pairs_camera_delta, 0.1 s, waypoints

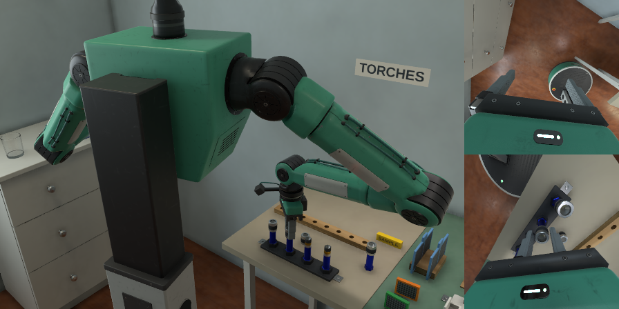R 174 230 1309, 4 90 44, -8 -43 90, 35. L -366 -76 1705, 4 90 44, 89 17 -42, 110. Base. Camera 1661, -4 -90 -44

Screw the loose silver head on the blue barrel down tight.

R: position x=+0 y=+0 z=+1 rotation rx=-1.1 ry=-26.0 rz=-12.8 grip=-14 | L: position x=-1 y=+0 z=+1 rotation rx=+0.1 ry=+0.0 rz=+0.0 | base forward=+0 left=+0 turn_left=+0.0
